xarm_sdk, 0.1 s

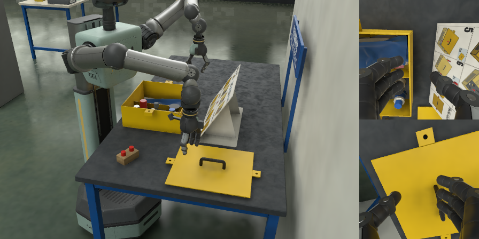R 664 -198 128, -2 -1 -100, -21 98 0, 56, tips 0 -38 145, 23 36 147, 0 36 147, -23 36 146. L 385 300 243, 1 -1 -100, 95 33 0, 41, tips 0 26 145, 23 -33 146, 0 -32 147, -23 -33 147. Base. Camera 1300 -1173 912, -50 71 -49, 82 58 1
right.set_servo_cartesian([663.9, -197.8, 127.5, -179.7, -1.0, -168.0])
right.set_gripper_position(381)
right.move_thumb(0.0, -38.1, 144.8)
right.move_index(23.0, 35.6, 146.7)
right.move_middle(0.0, 36.1, 146.7)
right.move_ring(-23.0, 35.9, 146.3)
left.set_servo_cartesian([384.9, 300.0, 243.1, 179.8, 0.7, 109.0])
left.set_gripper_position(275)
left.move_thumb(0.0, 26.3, 144.6)
left.move_index(23.0, -32.7, 146.4)
left.move_middle(0.0, -32.3, 146.7)
left.move_ring(-23.0, -32.5, 146.6)
base.move(0.0, 0.0, 0.0)

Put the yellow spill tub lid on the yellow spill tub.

right.set_servo_cartesian([664.3, -198.1, 127.3, -179.7, -1.0, -168.0])
right.set_gripper_position(376)
right.move_thumb(0.0, -38.0, 144.8)
right.move_index(23.0, 36.0, 146.2)
right.move_middle(0.0, 35.8, 146.7)
right.move_ring(-23.0, 36.3, 146.4)
left.set_servo_cartesian([385.3, 299.6, 243.0, 179.8, 0.7, 109.0])
left.set_gripper_position(278)
left.move_thumb(0.0, 26.4, 144.5)
left.move_index(23.0, -32.8, 146.3)
left.move_middle(0.0, -32.5, 146.8)
left.move_ring(-23.0, -32.9, 146.7)
base.move(23.7, -27.7, 5.5)
